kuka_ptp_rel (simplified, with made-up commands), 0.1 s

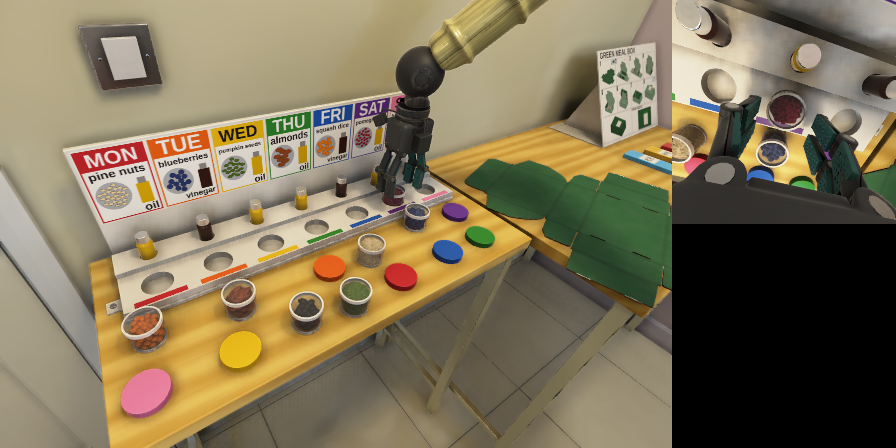R joints 135 31 20 108 -55 -45 52, 715 -290 934, -1 1 -100, -26 -97 0, 68. Torso joints 649. Base. Camera 389 300 1328, 51 -60 -62, -73 -68 5

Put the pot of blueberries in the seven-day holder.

PTP_REL {A1 1.38, A2 0.16, A3 -0.47, A4 2.41, A5 -0.79, A6 0.58, A7 1.55}
GRIP(68.4)
